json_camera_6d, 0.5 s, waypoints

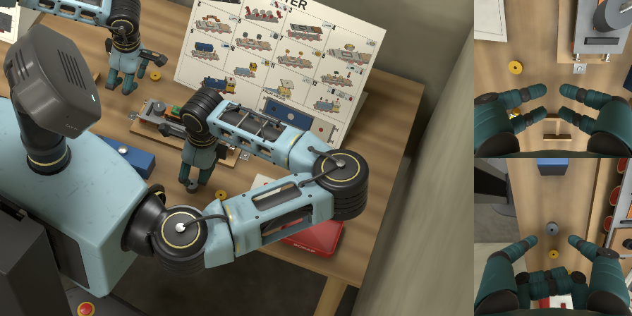R -75 31 1620, -6 53 84, 36 -78 51, 44, tips 19 -30 131, 19 30 131, -19 -19 81, -19 12 105. L -241 -171 1765, -6 54 84, -35 78 -52, 15, tips 18 15 109, 19 -15 109, -19 -16 109, -19 15 109. Base. Camera 1459, 6 -54 -84
{"right": {"position": [-0.075, 0.031, 1.620], "rotation": [-0.931, -0.334, 0.147, 0.360, -0.778, 0.515], "gripper": 0.044, "thumb": [0.019, -0.030, 0.131], "index": [0.019, 0.030, 0.131], "middle": [-0.019, -0.019, 0.081], "ring": [-0.019, 0.012, 0.105]}, "left": {"position": [-0.241, -0.171, 1.765], "rotation": [0.936, 0.323, -0.143, -0.348, 0.779, -0.522], "gripper": 0.015, "thumb": [0.018, 0.015, 0.109], "index": [0.019, -0.015, 0.109], "middle": [-0.019, -0.016, 0.109], "ring": [-0.019, 0.015, 0.109]}, "base": [0.000, 0.000, 0.000]}

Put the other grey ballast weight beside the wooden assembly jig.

{"right": {"position": [-0.075, 0.030, 1.620], "rotation": [-0.931, -0.334, 0.147, 0.360, -0.778, 0.515], "gripper": 0.044, "thumb": [0.019, -0.030, 0.131], "index": [0.019, 0.030, 0.131], "middle": [-0.019, -0.021, 0.085], "ring": [-0.019, 0.022, 0.092]}, "left": {"position": [-0.228, -0.162, 1.746], "rotation": [0.936, 0.323, -0.142, -0.348, 0.779, -0.521], "gripper": 0.035, "thumb": [0.018, 0.025, 0.110], "index": [0.019, -0.025, 0.110], "middle": [-0.019, -0.026, 0.110], "ring": [-0.019, 0.025, 0.110]}, "base": [0.000, 0.000, 0.000]}
